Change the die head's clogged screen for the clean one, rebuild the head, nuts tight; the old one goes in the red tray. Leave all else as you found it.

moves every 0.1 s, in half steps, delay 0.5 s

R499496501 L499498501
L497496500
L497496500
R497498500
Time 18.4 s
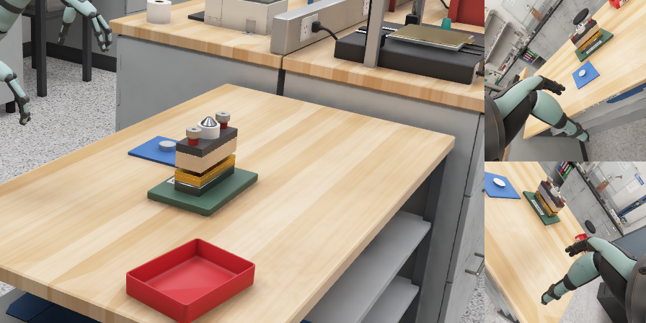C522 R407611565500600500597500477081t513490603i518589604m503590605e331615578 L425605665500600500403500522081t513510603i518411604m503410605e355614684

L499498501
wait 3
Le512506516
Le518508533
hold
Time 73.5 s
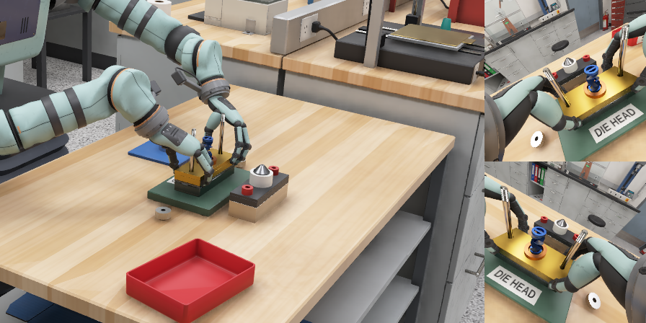C522 R490638580517592535589500454048t512509605i518568605m503569605e392617552 L502638605482592466411500546047t513490605i518430605m504430605e476610704

R497454500 L497450503
R497468500 L497468503
hold
hold
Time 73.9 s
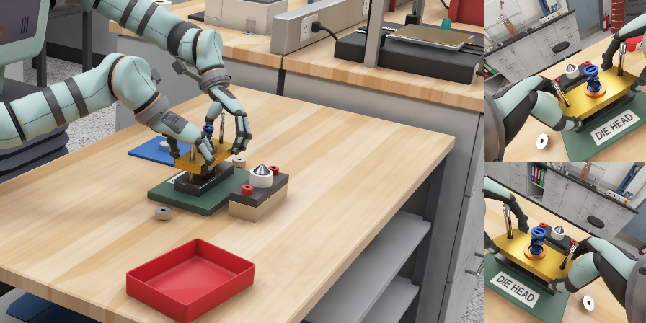C522 R489631580518592535589500454048t513509605i518568605m503569605e394614551 L502632605482592466411500546047t513490604i518430605m504430605e477607704

hold
R496472502 L497472503
R496452502 L497450503
R496442502 L497442503
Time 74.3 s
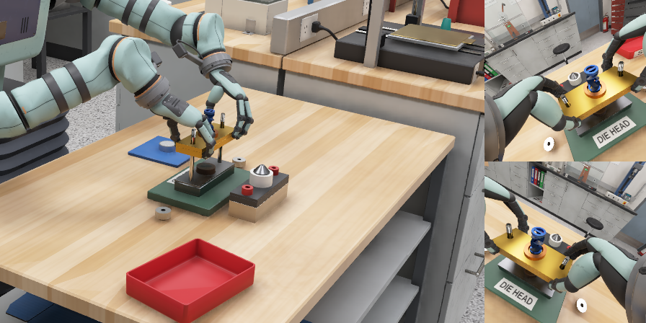C522 R489626580518592535589500454048t513509605i518568605m503569605e395611550 L502626605482592466411500546047t513490604i518430605m504430605e478604703

R497442503 L497442503
R499446501 L497446503
R497454500 L497454503
R496472502 L497472503
R496488502
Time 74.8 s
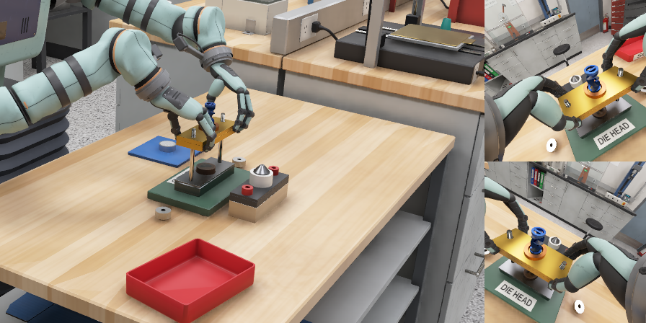C522 R489620580518592535589500454048t513509605i518568605m503569605e397607549 L502620605482592466411500546047t513490604i518430605m504430605e480600702

hold
L499492501
hold
R496492502
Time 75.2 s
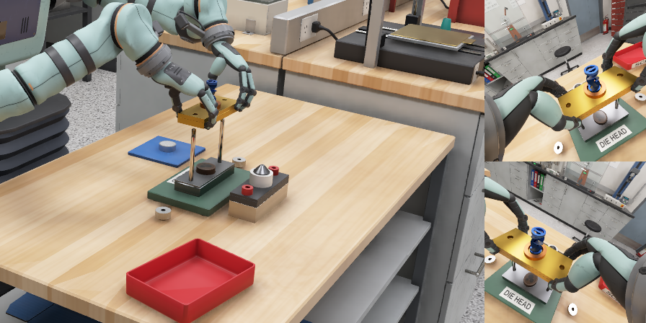C522 R490610580518592535589500454048t513508605i518568605m503569605e399602548 L502610605482592465411500546047t513490604i518430605m504430605e481595702

hold
hold
hold
hold
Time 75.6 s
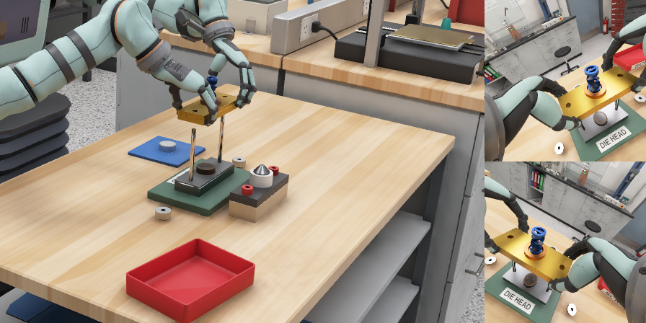C522 R490610580518592535589500454048t513509605i518568605m503569605e399602548 L503610605482592466411500546047t512490604i518430605m504430605e481595701

R479494505 L479494508t505459486m499516496
R459494509 L459494512
R440492515 L440492515
R426492519500498500500 L424492520
R419496520 L417496522
R416504521 L416504523500498503500
R423522519 L423522522
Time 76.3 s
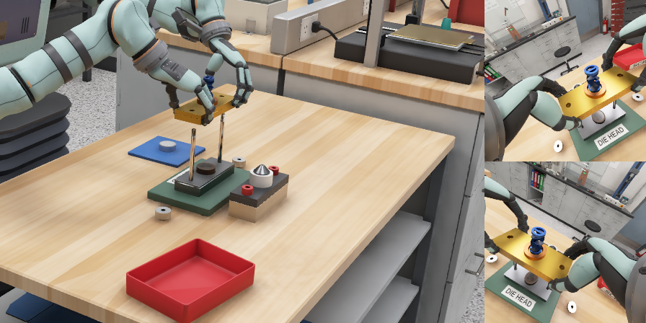C522 R486610581518592535589500454048t513509605i518568605m503569605e396603546 L499610606482592465411500546047t513490605i518430605m503430605e481595703

R434542516 L434542518
R455562510e454550506 L455560513
R475574507 L475574510
R489578503 L489580506
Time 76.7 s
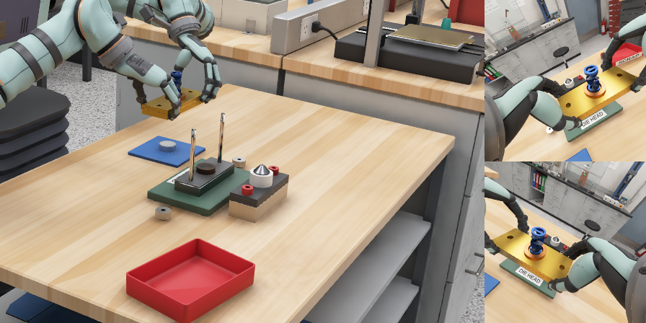C522 R467612585518592535589499455048t513509605i518568605m503569605e386604541 L479612611482592465411500545047t513490605i518430605m503430605e481596706

R494578503 L496580504
R496570502 L497572503
R497560500 L497562503
R497548500 L500548503
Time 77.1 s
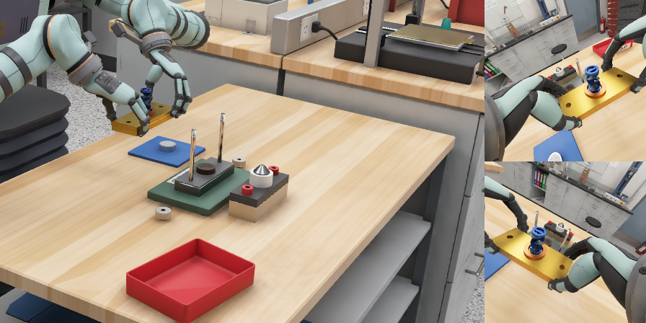C522 R459625587518592535589500455048t513508605i518568605m503569605e375614541 L471625613482592465411500545047t513490605i518430605m503430605e478605708

R497538500500500500500 L500538503
R499526501 L497524503
R499514501 L497514503
L500504503
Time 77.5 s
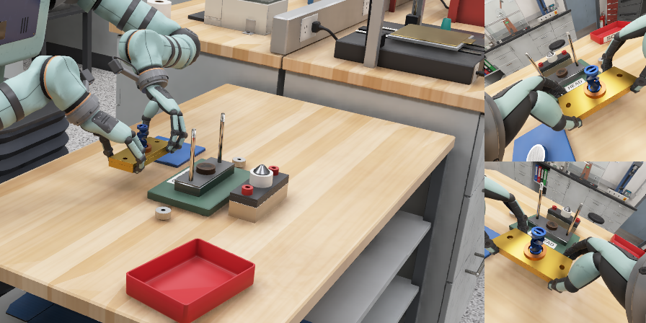C522 R458642587517592535589500455048t513508605i518568605m503569605e368623545 L471642613482592465411499545047t513490605i518430605m503430605e473615711

hold
hold
R499504501t501532493i499479496m501488498 L499504501t503468492i499520497m500512498
R499506501t500511499i500493499m500496499 L499506501t501489499i500507500m500504500
